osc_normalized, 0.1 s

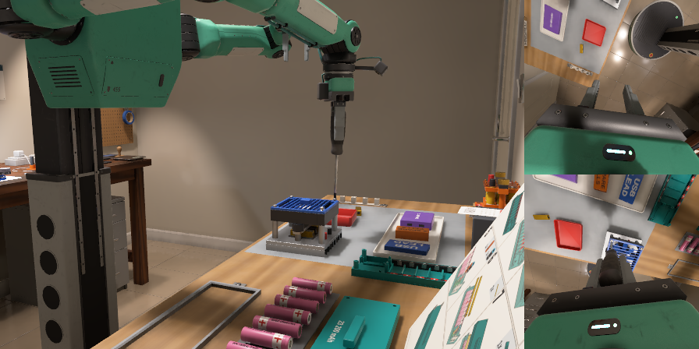R 588 124 244, -1 -1 -100, 45 -89 0, 29. L 404 337 441, 0 -1 -100, -96 -28 0, 45. Base. Camera 877 -852 309, -43 89 -15, 90 44 -1

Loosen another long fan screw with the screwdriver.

[0.000, -0.005, 0.024, -0.001, 0.005, -0.041, 1.00, 0.000, 0.000, 0.000, 0.000, 0.000, 0.000, 0.18, 0.000, 0.000, 0.000]
